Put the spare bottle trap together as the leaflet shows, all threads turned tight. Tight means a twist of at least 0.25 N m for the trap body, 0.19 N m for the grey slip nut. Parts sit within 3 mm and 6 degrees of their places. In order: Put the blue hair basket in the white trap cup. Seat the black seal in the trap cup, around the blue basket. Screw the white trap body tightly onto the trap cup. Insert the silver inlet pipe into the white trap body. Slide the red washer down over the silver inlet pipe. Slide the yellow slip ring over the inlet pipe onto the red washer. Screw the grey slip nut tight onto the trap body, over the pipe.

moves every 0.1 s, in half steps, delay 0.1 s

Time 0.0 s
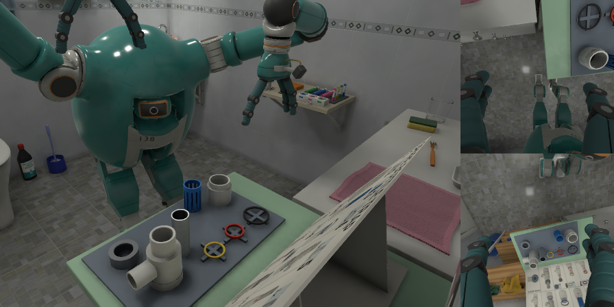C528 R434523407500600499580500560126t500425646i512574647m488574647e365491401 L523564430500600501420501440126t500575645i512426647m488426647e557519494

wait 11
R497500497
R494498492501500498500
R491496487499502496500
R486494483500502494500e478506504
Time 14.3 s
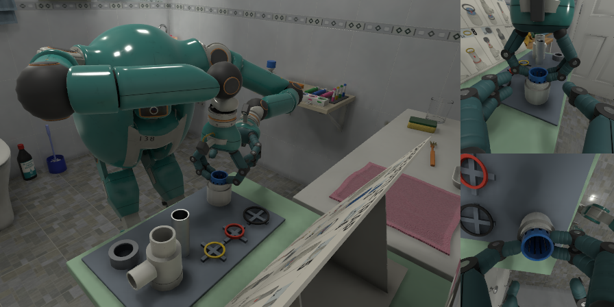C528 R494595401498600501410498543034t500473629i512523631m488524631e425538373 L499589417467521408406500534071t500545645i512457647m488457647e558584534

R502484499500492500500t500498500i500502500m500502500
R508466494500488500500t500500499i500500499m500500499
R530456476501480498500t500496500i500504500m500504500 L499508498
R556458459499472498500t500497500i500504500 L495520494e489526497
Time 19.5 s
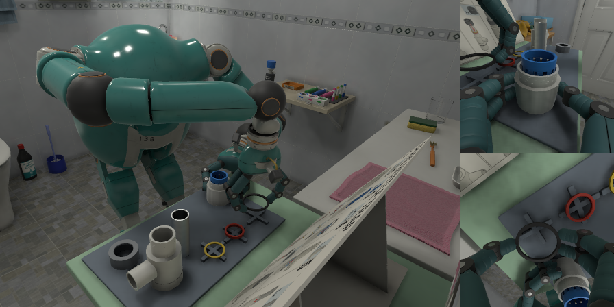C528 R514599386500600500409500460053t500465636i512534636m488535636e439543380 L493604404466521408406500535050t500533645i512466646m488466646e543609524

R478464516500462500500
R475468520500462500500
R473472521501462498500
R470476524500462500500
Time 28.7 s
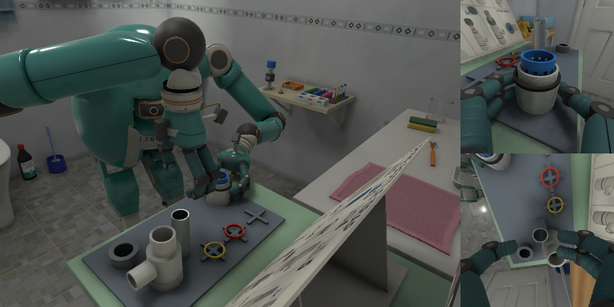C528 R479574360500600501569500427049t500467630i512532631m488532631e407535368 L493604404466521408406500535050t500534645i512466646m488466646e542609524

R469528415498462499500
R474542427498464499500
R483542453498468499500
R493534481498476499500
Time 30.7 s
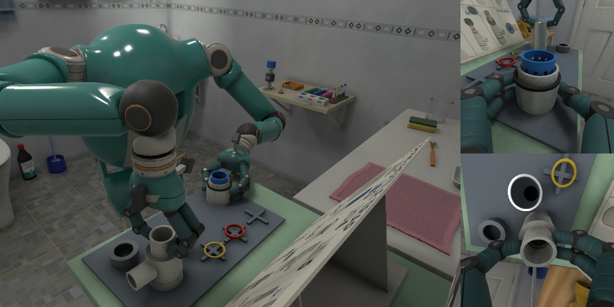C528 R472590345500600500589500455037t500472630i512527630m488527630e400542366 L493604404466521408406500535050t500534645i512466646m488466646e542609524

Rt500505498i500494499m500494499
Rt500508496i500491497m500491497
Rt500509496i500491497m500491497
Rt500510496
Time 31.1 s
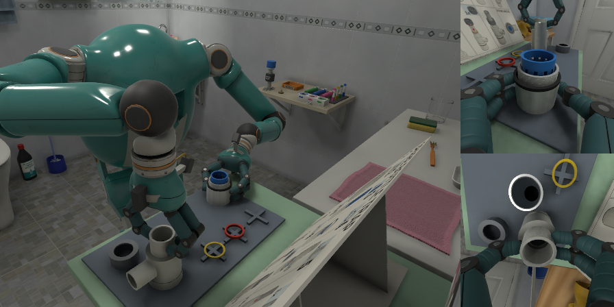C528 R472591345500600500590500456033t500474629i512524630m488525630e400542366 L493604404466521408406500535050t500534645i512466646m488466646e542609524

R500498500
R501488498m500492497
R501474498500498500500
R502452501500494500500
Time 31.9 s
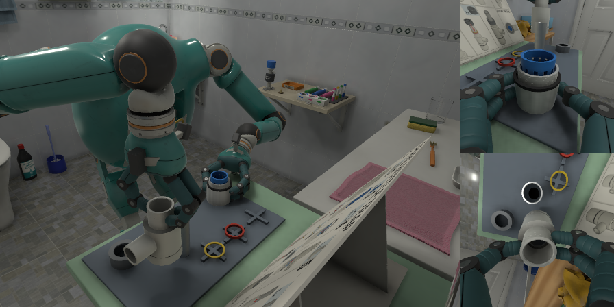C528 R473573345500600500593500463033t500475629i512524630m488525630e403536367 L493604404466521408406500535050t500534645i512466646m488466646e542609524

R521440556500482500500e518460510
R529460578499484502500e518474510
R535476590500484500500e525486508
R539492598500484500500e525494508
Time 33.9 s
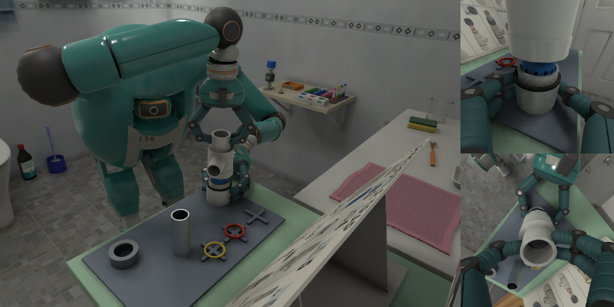C528 R494572402500600500600500507033t500475629i512524630m488525630e426532374 L493604404466521408406500535050t500534645i512466646m488466646e542609524

R500512500e499498498
R498514499e497502497
R498516499
R500514500
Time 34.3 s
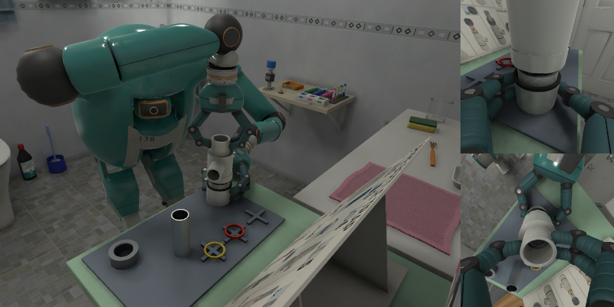C528 R494575402500600498600500507033t500475629i512524630m488525630e425532374 L493604404466521408406500535050t500534645i512466646m488466646e542609524

R500514500
R500512500
R500508500
hold
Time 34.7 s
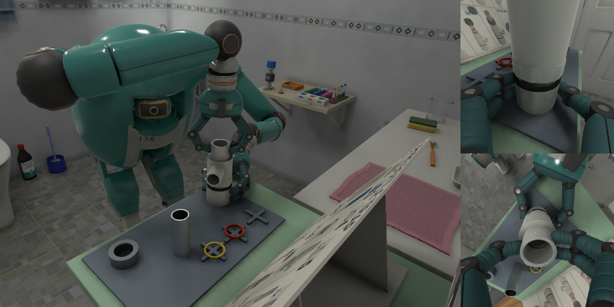C528 R494578402500600498600500507033t500475629i512524630m488525630e425534374 L493604404466521408406500535050t500534645i512466646m488466646e542609524

hold
R501504498499546502500
R500504500499590502500
R500502500501606502500
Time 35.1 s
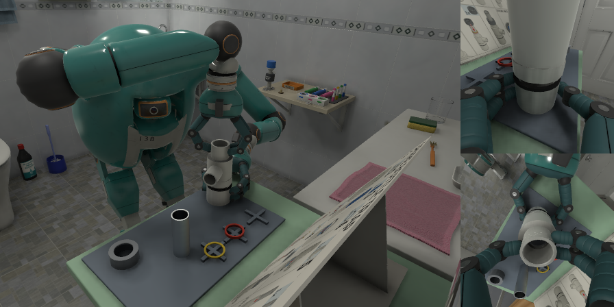C528 R494578402500600498599500485033t500475629i512524630m488525630e425533374 L493604404466521408406500535050t500534645i512466646m488466646e542609524

R501502498501608502500
R501504498501610502500e501488502
R500504500501610504500
R500502500501610504500
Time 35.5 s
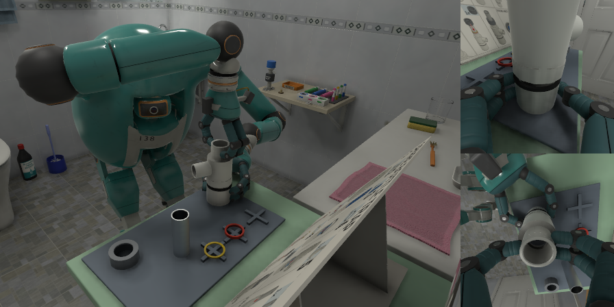C528 R494578402499600499558500418033t500474629i512524630m488525630e425532374 L493604404466521408406500535050t500534645i512466646m488466646e542609524

R500502500501608502500
R500502500501608502500e492488500
R500502500501608502500
R500502500501610502500
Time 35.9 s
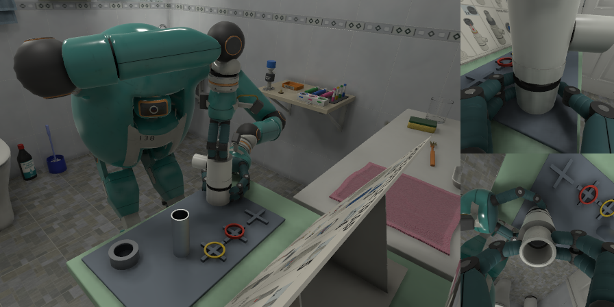C528 R494578402498600500481500402033t500474629i512524630m488525630e425529375 L493604404466521408406500535050t500534645i512466646m488466646e542608524

R500502500501608502500e491482502
R500502500501608502500
R499502502502608501500
R499502502502608501500
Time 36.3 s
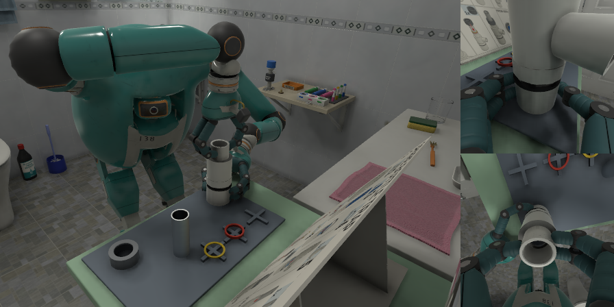C528 R494578402499600501416499446033t500475629i512524630m488525630e424525375 L493604404466521408406500535050t500534645i512466646m488466646e542609524

R499502502501608502500
R500502500501610502500
R500502500502610501500e491478503
R500502500502608501500
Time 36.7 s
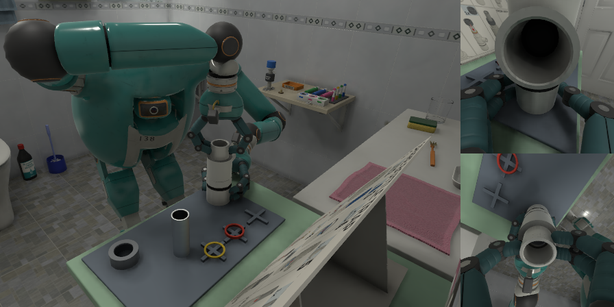C528 R494578402500600502403500523033t500475629i512524630m488525630e423523375 L493604404466520408406500535050t500534645i512466646m488466646e542609524

R501502502501608502500
R502502501501608502500
R502502501501608502500
R499502502501608502500
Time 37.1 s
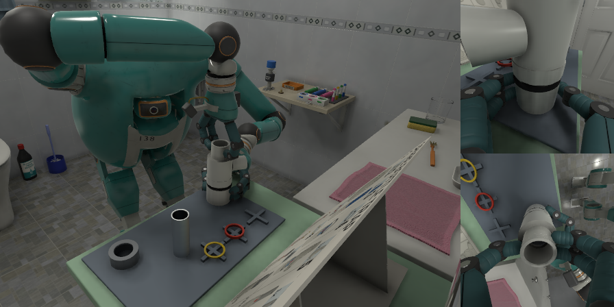C528 R494578402502600501449500586033t500475629i512525630m488525630e421519376 L493603404466520408406500535050t500534645i512466646m488466646e542609524

R501502502501610502500
R501502502501608502500e502474513
R502502501501608502500t500509497i500492497m500491496
R502502501501608502500
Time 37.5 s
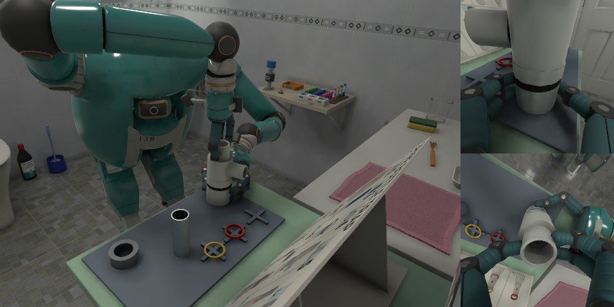C528 R494578402502600499527500596033t500475628i512525630m488525630e421514378 L493604404466520408406500535050t500534645i512466646m488466646e543609524

R502502501501600502500t500506498i500494498m500493497
R501502502502560501500t500502499i500498499m500498499
R502502501500512500500t500499500i500501500m500501500
R502502499500458500500t500498500i500503500m500503500
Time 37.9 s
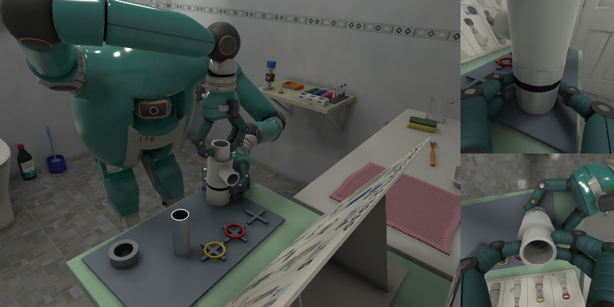C528 R493578402501600498574500567034t500474628i512524630m488525630e422510380 L493603404466520408406500535050t500534645i512466646m488466646e543609524

R502502501501418498500t500497500i500504500m500504500
R502502501501400498500t500497500i500504500m500504500
R500500500499396498500e498516491
R501500498499396498500t500499500
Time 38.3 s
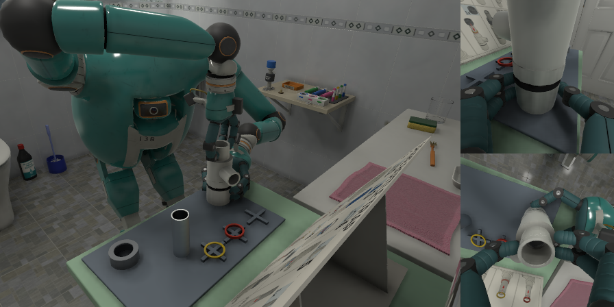C528 R494579402502600500524500597042t500470629i512528630m488529630e422514379 L493604404466521408406500534050t500534645i512466646m488466646e542609524

R500500500499396498500
R501500498499398498500
R500500500501398498500
R500500500501396498500e501512496
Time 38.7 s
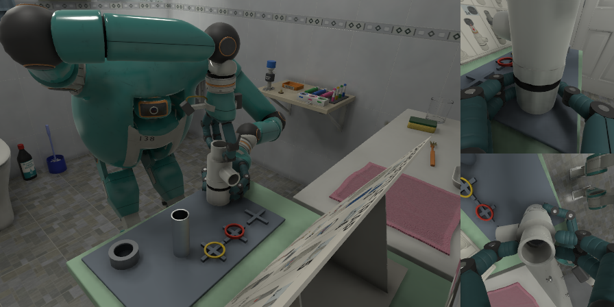C528 R494578402502600501450500587043t500469629i512529630m488530630e421518377 L493604404466521408406500535050t500534645i512466646m488466646e542609524

R500502500499396498500t500500501i500501501
R501500498499398498500
R501500498499396498500m500501501
R500500500499396498500
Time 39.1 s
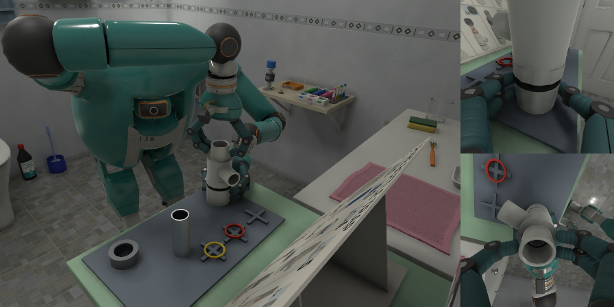C528 R494579402501600502404500527044t500469629i512530631m488530630e422521376 L493604404466521408406500535050t500534645i512466646m488466646e542609524

R500500500499396498500
R498502499501398498500
R498502499501398498500e504508499
R500500500499398498500
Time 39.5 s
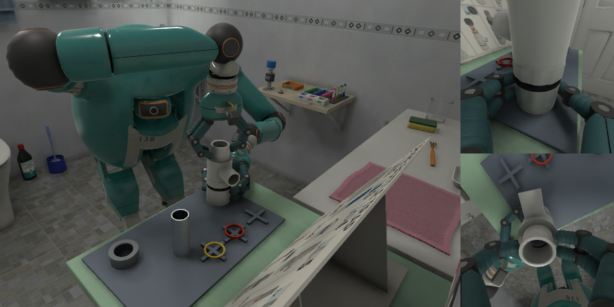C528 R493579402499600503412500453044t500469630i512530631m488530631e423526375 L493604404466521408406500535050t500534645i512466646m488466646e542609524

R502498501499396498500
R501502498499396498500
R499502498499396498500
R500500500499396498500
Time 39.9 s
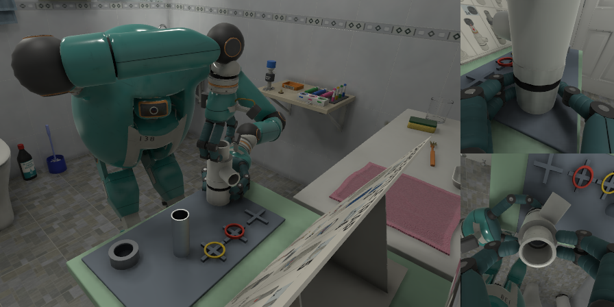C528 R494579402498600501470500405044t500469630i512530631m488530631e424528375 L493604404466521408406500535050t500534645i512466646m488466646e542609524

R500500500498396499500
R500502500500398500500e506504502
R500500500501404498500t500505500i500496500m500495500
R500500500501428498500t500506500i500495500
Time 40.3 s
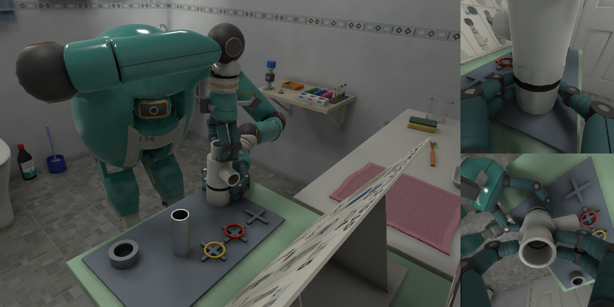C528 R494579402498600499544500410044t500469630i512530631m488530631e425531374 L493604404466521408406500535050t500534645i512466646m488466646e542609524

R501500498500458500500i500495500m500495500
R501500498500482500500t500499500i500495500m500495500
Ri500495500m500499500
Rt500500499i500499499m500498499
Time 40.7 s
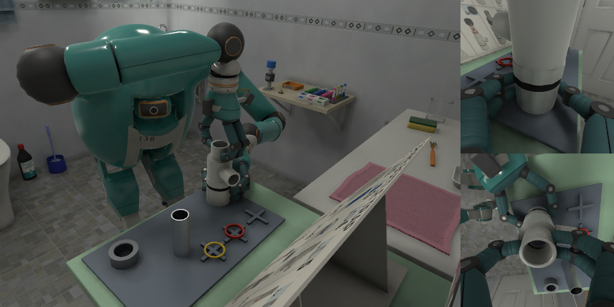C528 R494578402498600499567500426036t500472630i512525631m488525631e426532374 L493604404466521408406500535050t500534645i512466646m488466646e542609524

Rt500506497i500497498m500496498
Rt500510496i500495497m500493497
Rt500507497i500496498m500495498
R500500500500506500500t500508498i500494498m500493498
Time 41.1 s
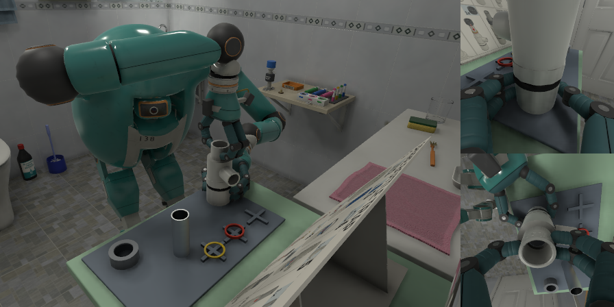C528 R494579402498600499567500426033t500474629i512524630m488524630e425532374 L493604404466521408406500535050t500534645i512466646m488466646e542609524

R500500500500544500500
R500500500499584502500i500493498
R500500500501602502500t500508497 Lm500529491
R500500500501606502500m500492497
